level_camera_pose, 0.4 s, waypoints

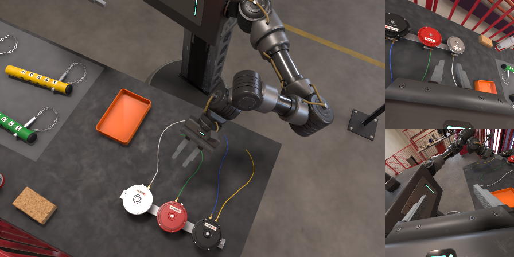R -184 676 754, 88 37 -29, -37 17 -91, 110. L 32 886 312, -56 60 -57, -81 -25 52, 28. Base. Camera 1017, 7 90 42, 100 -8 0
R454669439588537471463517409110 L508721328444560443419475552028 B500500500

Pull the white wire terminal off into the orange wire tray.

L490735324472574439409500542028
